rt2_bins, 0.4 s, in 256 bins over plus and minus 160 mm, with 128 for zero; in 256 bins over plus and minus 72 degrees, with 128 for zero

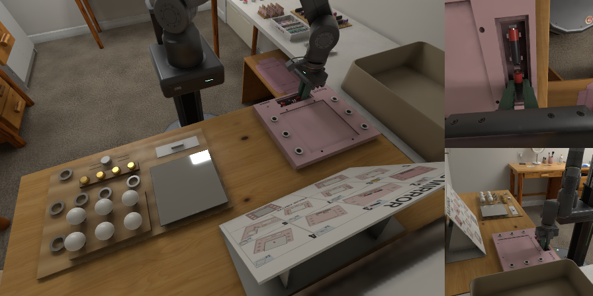R 386 350 28, 0 0 -100, -100 -1 0, 13. Base. Camera 858 -136 553, -56 19 -81, 36 93 -3

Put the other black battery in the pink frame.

0 128 128 121 128 128 128 255 128 128 128
